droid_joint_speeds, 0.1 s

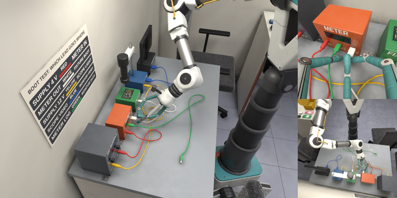R joints 68 31 -126 111 1 -72 -116, 557 -52 839, 71 3 -71, -38 -83 -41, 24, tips 0 -19 198, 12 10 196, 18 -10 179. Torso joints 470. Base. Camera 625 592 1635, -12 -69 -71, -99 16 0

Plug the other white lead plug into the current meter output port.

[0.09, 0.19, -0.03, 0.33, -0.23, 0.01, -0.01, 0.82, 0.000, -0.020, 0.005, -0.042, 0.005, 0.006, -0.190, 0.110, 0.105, 0.000, 0.000, 0.000, 0.00]
